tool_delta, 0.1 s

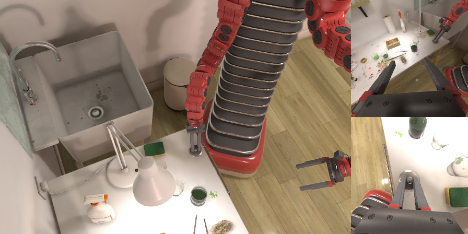R 125 1507 731, 5 87 -50, -99 0 -11, 19. L 490 1228 483, -83 55 -1, 7 12 99, 80. Camera 1783, 2 86 51, 100 -2 0

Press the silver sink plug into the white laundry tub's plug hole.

R508506479500500500481 L500500500
